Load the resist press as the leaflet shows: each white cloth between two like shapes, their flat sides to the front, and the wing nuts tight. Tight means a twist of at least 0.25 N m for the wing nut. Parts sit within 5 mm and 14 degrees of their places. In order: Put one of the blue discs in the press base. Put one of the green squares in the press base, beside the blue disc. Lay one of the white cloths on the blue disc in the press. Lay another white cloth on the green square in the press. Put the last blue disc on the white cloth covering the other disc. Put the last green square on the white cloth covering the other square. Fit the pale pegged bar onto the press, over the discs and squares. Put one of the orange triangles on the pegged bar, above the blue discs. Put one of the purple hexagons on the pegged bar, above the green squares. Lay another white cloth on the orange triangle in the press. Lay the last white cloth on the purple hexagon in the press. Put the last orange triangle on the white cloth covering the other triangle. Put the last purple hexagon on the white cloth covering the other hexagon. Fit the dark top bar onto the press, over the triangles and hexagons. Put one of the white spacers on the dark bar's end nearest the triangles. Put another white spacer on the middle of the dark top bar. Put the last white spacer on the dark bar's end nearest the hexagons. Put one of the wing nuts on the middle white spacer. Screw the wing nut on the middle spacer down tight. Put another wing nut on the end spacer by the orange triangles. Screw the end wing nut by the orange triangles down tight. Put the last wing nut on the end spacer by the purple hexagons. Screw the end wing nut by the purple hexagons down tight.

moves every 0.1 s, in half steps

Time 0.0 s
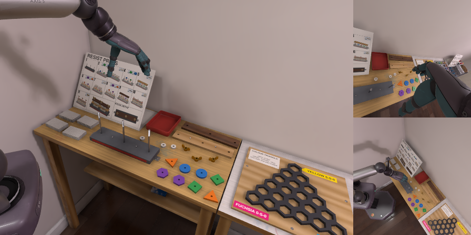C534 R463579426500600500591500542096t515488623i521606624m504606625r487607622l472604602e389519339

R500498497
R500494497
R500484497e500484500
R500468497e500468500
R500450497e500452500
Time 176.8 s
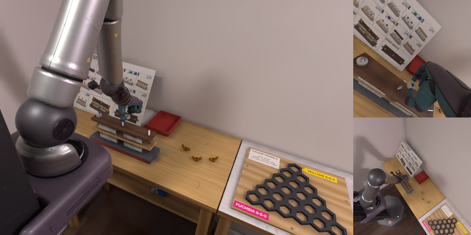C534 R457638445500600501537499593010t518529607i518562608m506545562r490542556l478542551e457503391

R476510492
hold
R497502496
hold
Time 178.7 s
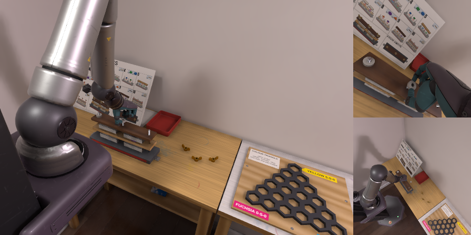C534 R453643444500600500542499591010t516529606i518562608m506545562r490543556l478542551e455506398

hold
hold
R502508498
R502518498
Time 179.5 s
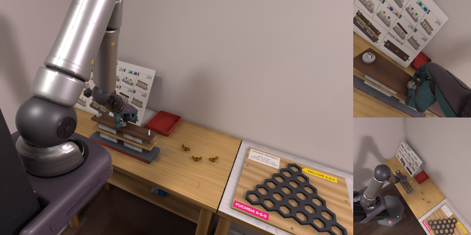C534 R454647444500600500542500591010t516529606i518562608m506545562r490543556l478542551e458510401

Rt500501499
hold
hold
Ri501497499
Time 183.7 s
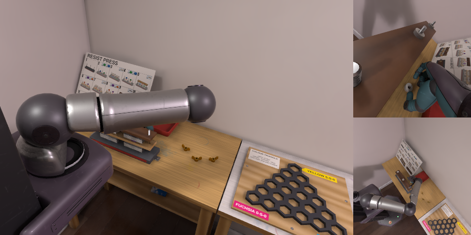C534 R470672458500600500403500526022t517521607i516573608m506543574r490540566l479539560e516577379

R499538506
R498528502
R500516498
hold
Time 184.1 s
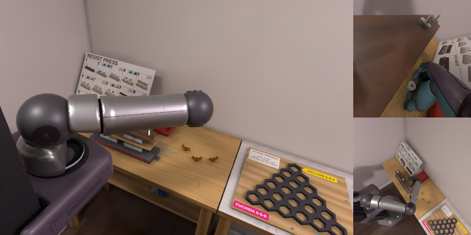C534 R470676459500600500403500526022t517521607i516573608m506543574r490540566l479539560e516581381

hold
R500502498
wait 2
R500500498t501512500i501488501
hold
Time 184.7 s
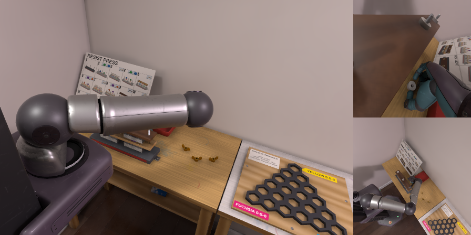C534 R470676459500600500403499526013t517527607i517566608m506543574r490540566l479539560e516582381

Ri502489500
R500500498t500502500i500499500
Rt499495498i500498498l500500499
Rt500498498i501495498m500500497r500500497l500500497
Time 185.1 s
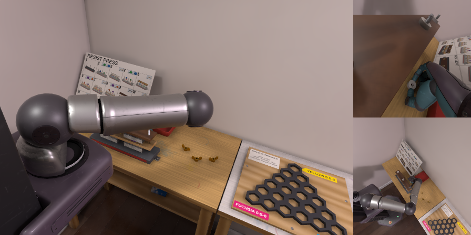C534 R470677459500600500403500526011t517527606i518563607m506543574r490540566l479539559e516582381

Ri501496498l501500497
Rt501504499i501496499m500500497r500500497
Ri500496499m500500497r500500497l501501497
Rt500504499i500495499m500500497
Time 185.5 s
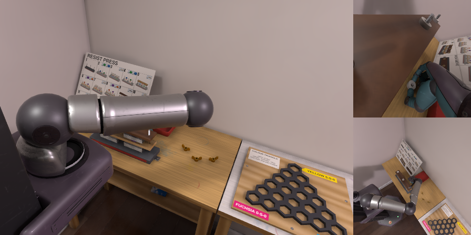C534 R470677459500600500403500526009t518529606i518562608m506543569r490540561l479539555e516582381

Rt500502499m500500497r500500497l500500498
Rm500500497r500500497l500500498
R500498498m500500497l500500498
R500490498
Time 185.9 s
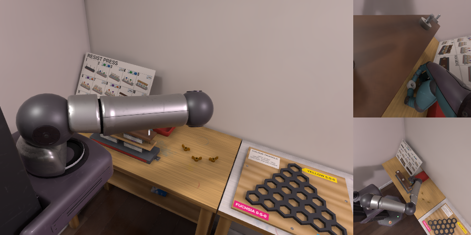C534 R470676459500600500403500526009t518529607i518562608m507543565r491540558l479540553e516582381

R500478498m500501498r499501498l500501499
R498462498
R498452498
R498460498t499502498m500501499r500502499l500501499
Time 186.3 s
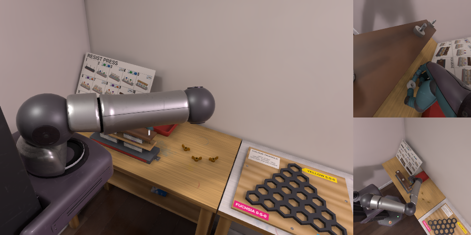C534 R470671459500600500403500526009t518529607i518562608m506544564r490541557l478541552e516578380

hold
hold
hold
hold
R500468498
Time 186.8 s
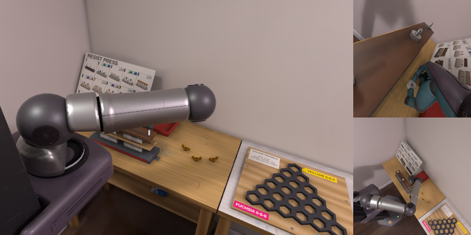C534 R470669459500600500403500526010t518529606i518562608m506545563r490542556l478541551e516576379

R501436496
R506400487500502500500
R510384476500508500500e507426454
R512394467500528500500
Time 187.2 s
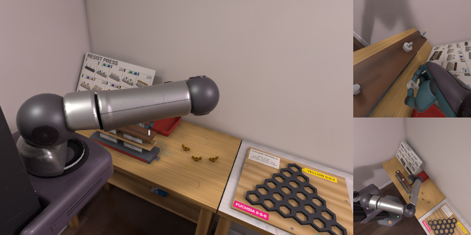C534 R471657458500600500404500527010t518529606i518562608m506545563r490542556l478541551e517568376

R513414463500550500500
R513438463500568502500
R512454465500576502500
R512464465500578502500t499502499i501494497
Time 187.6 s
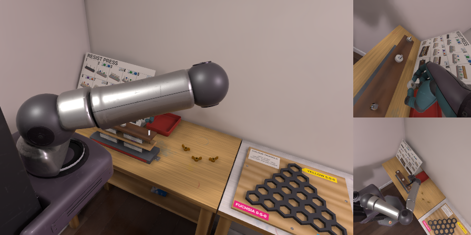C534 R473645452500600501417500555010t518529606i518562608m506545563r490542556l478541551e517554363

R512470465500578500500
R512474465500578500500
R512476465500578500500
R512478465500578500500
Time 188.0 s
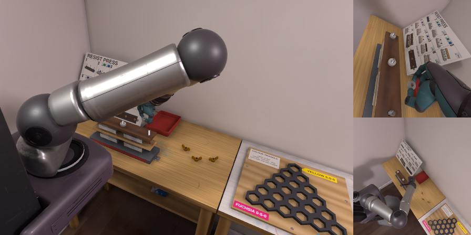C534 R475641447500600500447500585010t517529607i518562608m506545563r490542556l478541551e510535358

R511480463500580500500
R513480463500580500500
R515478462500580500500
R517476460502578500500
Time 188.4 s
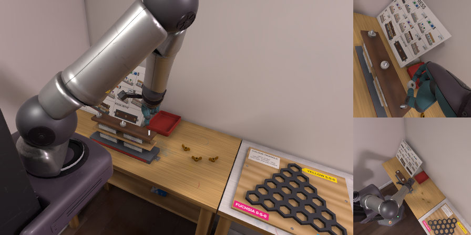C534 R477638441499600500488500599010t517529607i518562608m506545563r490542556l478541551e493514365

R518476458502578498500
R521480451502576498500
R522490447500572498500
R520510455500552498500
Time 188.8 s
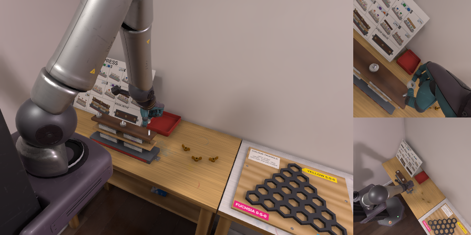C534 R480635434499600501530499595010t517529607i518562608m506545563r490542556l478541551e474502373

R512528469
R507530484
hold
R499508496
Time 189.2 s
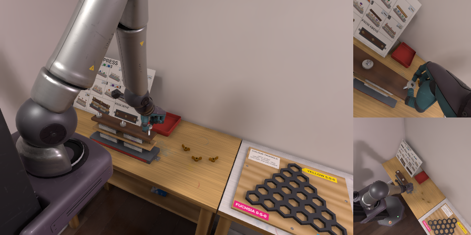C534 R482639431500600501542499591010t517529607i518562608m506545563r490542556l478541551e473503377

hold
hold
hold
R500506500
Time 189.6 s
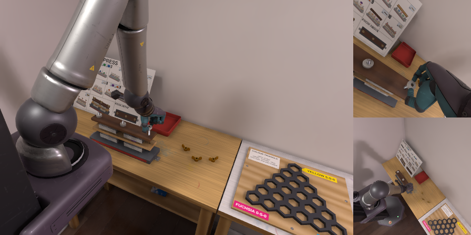C534 R482639431500600500542500591010t517529607i518562608m506545563r490542556l478541551e473504378

R500514500
R500518500
R500518500
R500512500
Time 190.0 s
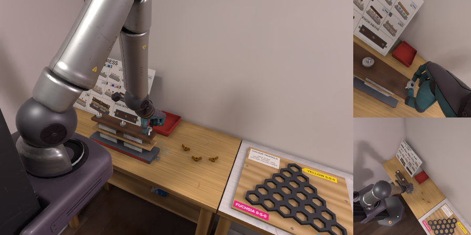C534 R482642431500600500542500591010t517529607i518562608m506545563r490542556l478541551e475506380

hold
R500502498
hold
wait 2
R500508498
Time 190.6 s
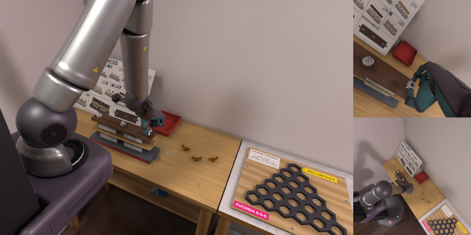C534 R482643431500600500542500591010t517529607i518562608m506545563r490542556l478541551e476506381

R500518498
R500526498
R500526498
hold
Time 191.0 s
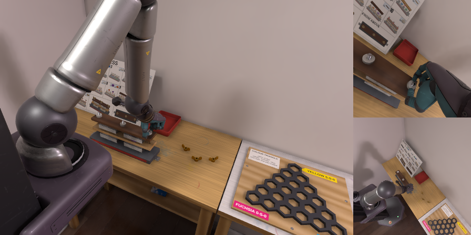C534 R482646431500600500542500591010t517529607i518562608m506545563r490542556l478541551e478509383

hold
hold
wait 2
Rt500501499i501495497
R500498498t500501500i500498499
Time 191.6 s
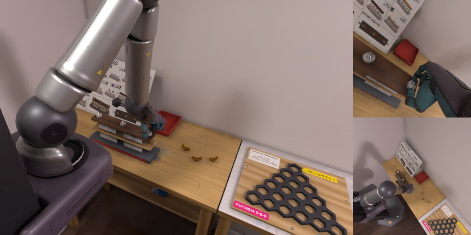C534 R482647431500600500542500591010t517529607i518562608m506545563r490542556l478541551e479510384

Rt500499500i500501500
Rt500496501i500503500
Rt499494500i499505500
R500496498t499491499i499511499m500499505r500499502l500500503
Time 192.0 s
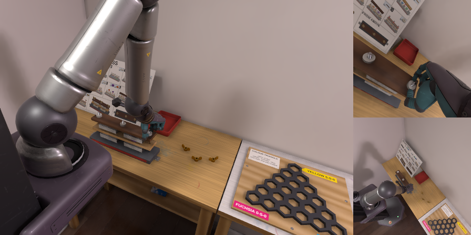C534 R482647431500600500542500591015t517525607i518565608m506545563r490542556l478541551e479510384

R500478498t499495499i499509499m500500506r500498506l500499503
R500458498t500499499i500505499m500500506r500500505l501498506
R500430498t500501500m500500506r500500503
R500418498m500499505r500500502l500500503
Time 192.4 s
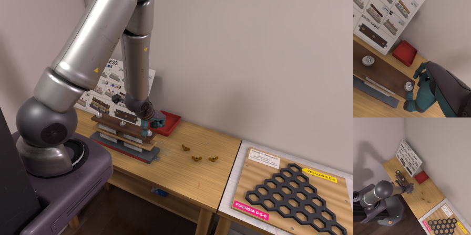C534 R482642431500600500542500591023t517520606i517573607m506544571r490541562l479539557e475506380

R500432498r500500502l500500502
Rr500500502
Rr500500502
Rl500500501
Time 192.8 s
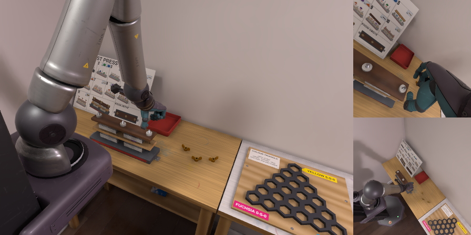C534 R482634431500600500542499591023t517521606i517573607m506544574r490541564l478539559e468500374

R500498498r500499501
Rr500499501
Rt500500501i499501502m500500501
Rt501495508i500507511m499501512
Rt501485516i501519517m498509532
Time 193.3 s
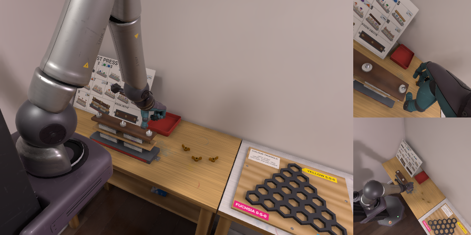C534 R482633431500600500542500591029t517517612i516579616m506543582r490540566l478540559e468500373

Rt499474515i503527513m499538546
Rt500475507i505522504m501559535
Rt499483500i506510499m502543516
Rt499493499m501524501
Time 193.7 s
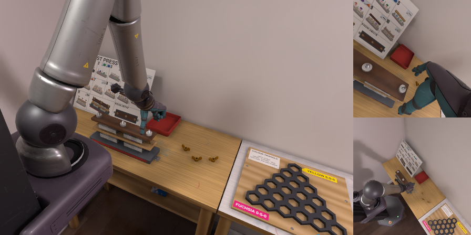C534 R482633431500600500542500591094t517491623i521603625m506596626r490540566l478540559e468500373

Rt498497499m500510499
Rt499499500m500507500
Rt499504501i501501500m500496501
R502486500t500517502i501491500m500487501
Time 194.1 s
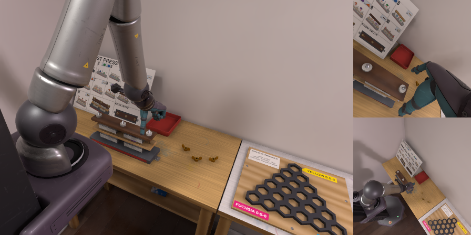C534 R482633431500600500542500591096t515489623i523601626m506604625r490540566l478540559e468500373

R506470501t500516501m500488500
R530486508500504500500t500512500i500492499m500489500
R560522517500508500500t500510499i500492499m500489499
R588562526500514500500t500513500i500490500m500488500
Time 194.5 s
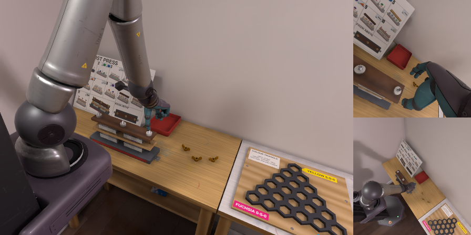C534 R487633433500600500544500590062t515509624i524587625m506585625r490540566l478540559e468499372

R604584531500518500500t500513500i500488500m500488500
R608592532502520500500t500511500i500488500m500488500
R608594532502520498500t500509500i500488500m500488500
R608592532502520498500t500499500i500499500m500499500
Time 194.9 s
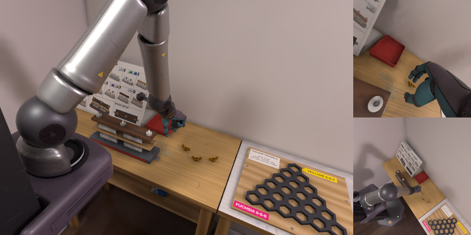C534 R502645438500600501552500586036t515522624i524573626m506572625r490540566l478540559e483512382

R608592532500520498500t500505499i500497499m500497499r500500499l501500499
R595584528500516498500t500503500i500495500m500497500r500500501l501500500
R578574522500512498500i500495500r500500501
R551550512t500499500i500501500m501500500
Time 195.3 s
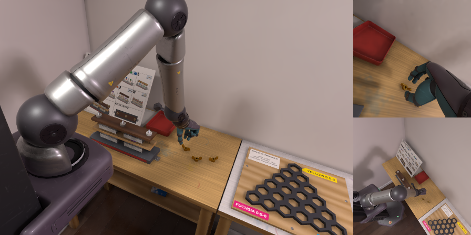C534 R519661443500600500560500580028t515525624i524569625m506568625r490540566l479539559e493525390

R528528507502504500500t500505499i500498499m500497499r500500499l500500499
Rt500501500i500499500m500499500r500500499l500499500
Rt500504500i500496500m500497500r500500499l500500499
Rt500499501i500499501m500501501
Rm500501500r500500501l500500501
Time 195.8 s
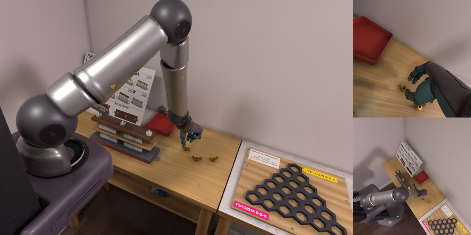C534 R521663444500600501561499579024t515527624i524567626m506567625r490540565l479539558e495529390

R498506498t500498500i500501500e504506501
R498526498e513524506
R498546498e521540512
R498550498e521546514
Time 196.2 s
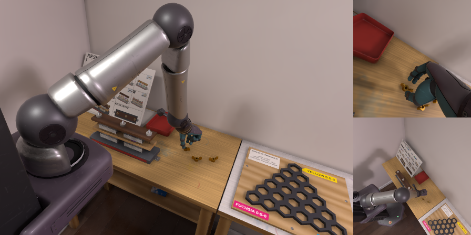C534 R521668444500600501561499579026t515526624i524568625m506567625r490540566l479539560e497532391

R498544498e519540513
R498526498e511522506
R500512498500500498500e505512505
hold
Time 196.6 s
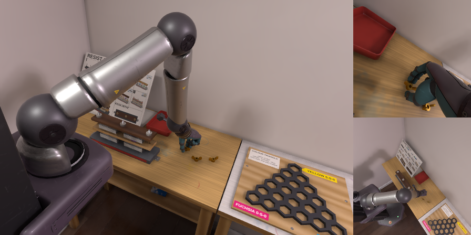C534 R521672444500600501561499579027t515526624i524568625m506567625r490540566l479539560e499537392

hold
hold
Rt500502500i500498500m500498500
R498500498t500505500i500495500m500495500
Ri500495500
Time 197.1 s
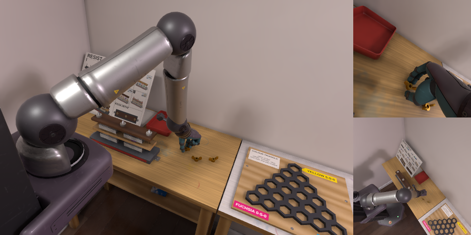C534 R521672444501600500561499579024t515526624i524565625m506565625r490540566l479539560e499537393

Rt500505500i500495500m500495500
Rt500505500i500495500m500495500
Rt500505500i500495500m500495500
Rt500506500i500494500m500495500
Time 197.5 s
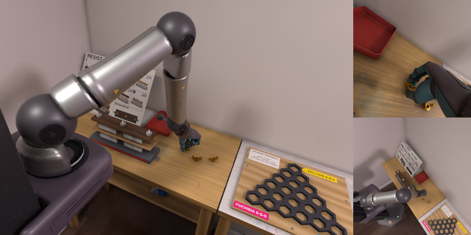C534 R521672444501600500561499579014t515530625i524559626m506559625r490540566l479539560e499537393

Rt500507500i500494500m500495500
Rt500505498i499498499m500499499
R500502498t500509497i499498498m500498498r500500498l500500498
Rt501514495i498496497m500496497r500500497l501500497
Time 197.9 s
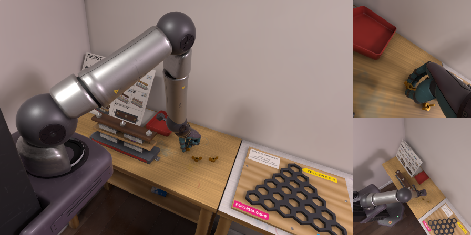C534 R521672444501600500561499579012t515531625i524557626m506558625r490540566l479539559e499537393

Rt501513496i499495498r500500497
Rr500500497l501501497
Rt501511497r500500497
Ri499494498r500500497l500500498
